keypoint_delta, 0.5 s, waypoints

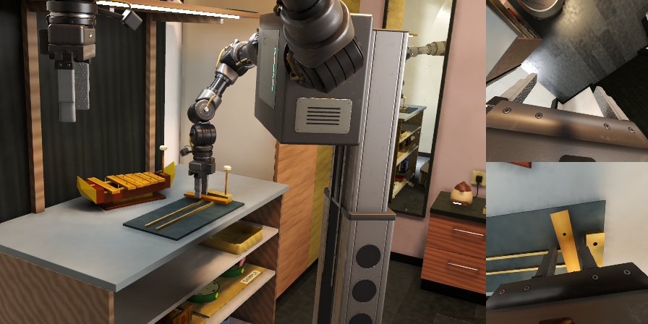R -118 549 1728, 0 100 0, 40 0 92, 38. L -248 121 777, 0 100 0, 13 0 -99, 110. Base. Camera 588, 1 24 97, 100 -5 0

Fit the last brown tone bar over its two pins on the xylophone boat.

R500502500515499535484499465 L500500500 B500500500
